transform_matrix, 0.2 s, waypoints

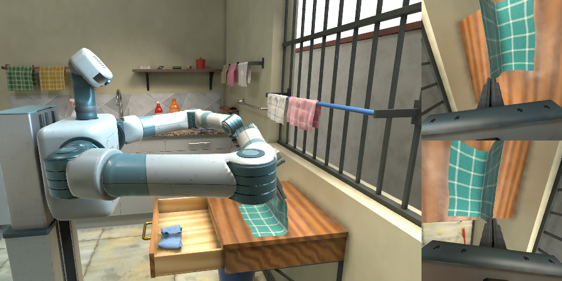R 698 -68 959, 50 0 -87, 87 0 50, 2. L 698 154 960, 50 0 -87, -87 1 -50, 2. Base. Camera 307 -906 1372, 16 96 -23, 99 -16 -1
right matrix: 0.002 0.867 0.499 0.698 1.000 -0.004 0.002 -0.068 0.004 0.499 -0.867 0.959; gripper: 0.002
left matrix: -0.004 -0.867 0.499 0.698 -1.000 0.005 0.001 0.154 -0.004 -0.499 -0.867 0.960; gripper: 0.002
base: 0.000 0.000 0.000

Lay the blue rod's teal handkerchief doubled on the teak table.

right matrix: 0.002 0.865 0.501 0.724 1.000 -0.004 0.003 -0.067 0.005 0.501 -0.865 0.935; gripper: 0.000
left matrix: -0.004 -0.866 0.500 0.725 -1.000 0.005 0.000 0.154 -0.002 -0.500 -0.866 0.934; gripper: 0.000
